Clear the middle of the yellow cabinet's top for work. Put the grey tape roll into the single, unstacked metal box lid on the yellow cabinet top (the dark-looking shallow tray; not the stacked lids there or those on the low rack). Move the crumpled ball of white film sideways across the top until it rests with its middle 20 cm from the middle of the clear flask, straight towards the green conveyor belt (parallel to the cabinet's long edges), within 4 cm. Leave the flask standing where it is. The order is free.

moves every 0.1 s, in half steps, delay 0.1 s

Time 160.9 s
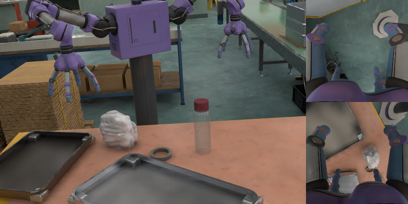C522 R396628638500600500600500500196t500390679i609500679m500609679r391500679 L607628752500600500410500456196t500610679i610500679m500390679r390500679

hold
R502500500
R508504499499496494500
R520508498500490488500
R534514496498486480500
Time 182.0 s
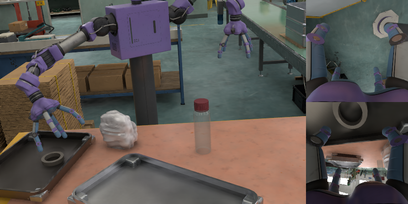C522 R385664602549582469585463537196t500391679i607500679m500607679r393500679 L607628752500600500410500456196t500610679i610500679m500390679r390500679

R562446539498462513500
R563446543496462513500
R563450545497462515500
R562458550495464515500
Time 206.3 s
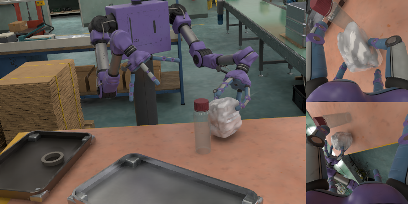C522 R492632657558578475499532595196t500390679i646500657m500610679r354500658 L573661633454569443422499562089t500558678i616500677m500449678r377500675

L534498443500460498500
L527496438498460498500
L523498437498460498500
L519498439498460498500
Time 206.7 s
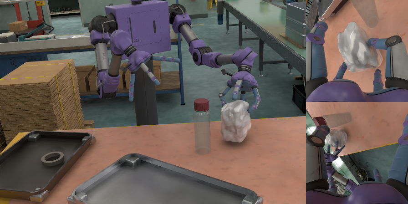C522 R492632657558578475499532595196t500390679i646500657m500610679r354500658 L582660620472569433407499538089t500558678i615500677m500449678r377500675

L518500444500462498500
L515504448500464498500
L510510457498468498500
L506516468498474498500
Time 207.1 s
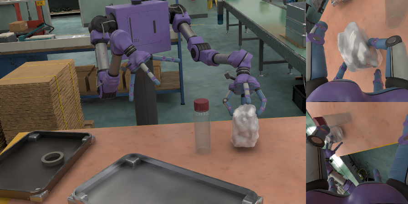C522 R492632657558578475499532595196t500390679i646500657m500610679r354500658 L586660609489569428401499515089t500558678i615500677m500449678r377500675

L504524479500480498500
L499528486500486498500
L497524494500492498500
L498512498500494498500
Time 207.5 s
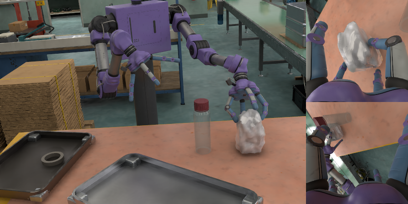C522 R492632657558578475499532595196t500390679i646500657m500610679r354500658 L589665603502569427400500497089t500558678i615500677m500449678r377500675

hold
L498502498
hold
L500500500
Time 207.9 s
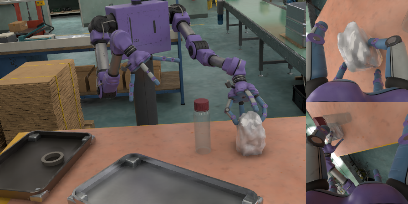C522 R492632657558578475499532595196t500390679i646500657m500610679r354500658 L589667603505569427400501494089t500558678i615500677m500449678r377500675

Lt500478494m500531489r495500497
Lt500493498m500511497r498500499
Lt500501500m500499500r499500500
Lt500503500m500497500r501500500
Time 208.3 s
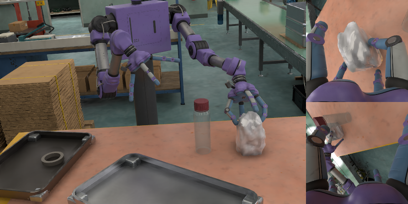C522 R492632657558578475499532595196t500390679i646500657m500610679r354500658 L589667603505569427400501494091t500559678i615500677m500449678r376500674

Lt500504500m500495500
Lt500517500i515500492m500479500r489500493
Lt500528500i522500487m500469500r484500489
Lt500523500i523500486m500471500
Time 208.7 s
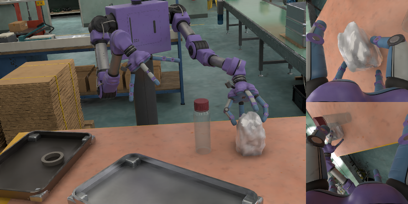C522 R492632657558578475499532595196t500390679i646500657m500610679r354500658 L589667603505569427400501494105t500566679i618500676m500441679r375500673

Lt500511500i516500489m500483500
Li510500492r494500495
Lr486500489
Li503500497
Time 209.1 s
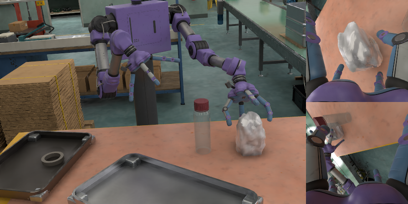C522 R492632657558578475499532595196t500390679i646500657m500610679r354500658 L589667603505569427400501494155t500588679i643500660m500413679r366500668

Lt500504500i504500497m500495500
L499492508t500516500m500484500r495500496
L499482518t500519501i502500498m500478500
L498472531t500513500i501500499
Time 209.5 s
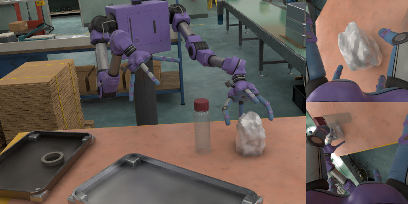C522 R492632657558578475499532595196t500390679i646500657m500610679r354500658 L589666603505569427400501494167t500594679i645500659m500407680r355500658

L497462541t500507500
L498448555t500505499
L497438564t500503500
L496434568
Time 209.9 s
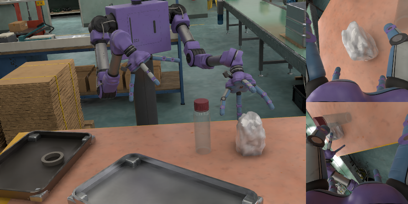C522 R492632657558578475499532595196t500390679i646500657m500610679r354500658 L588658612505568427400501494196t500610679i646500658m500390679r354500657

L496436568t500499500
L497444560
L499456549
L498470535
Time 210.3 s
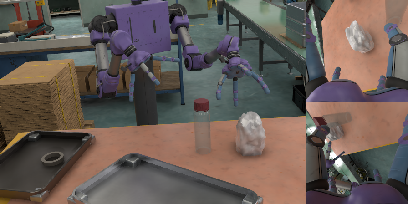C522 R492632657558577475499532595196t500390679i646500657m500610679r354500658 L587643627505568427400501494196t500610679i646500658m500390679r354500657

L498478525
hold
L500496502
hold
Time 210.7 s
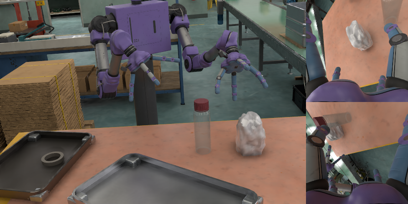C522 R492632657558578475499532595196t500390679i646500657m500610679r354500658 L587640632505568427400501494196t500610679i646500658m500390679r354500657

hold
hold
hold
hold
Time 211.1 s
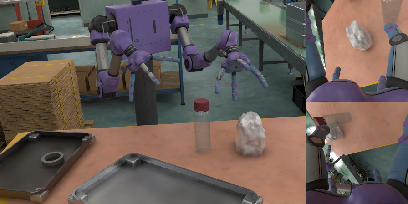C522 R492632657558578475499532595196t500390679i646500657m500610679r354500658 L587640632505569427400501494196t500610679i646500658m500390679r354500657

hold
hold
hold
hold
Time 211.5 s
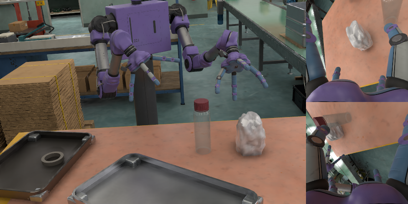C522 R492632657558578475499532595196t500390679i646500657m500610679r354500658 L587640632505569427400501494196t500610679i646500658m500390679r354500657

done
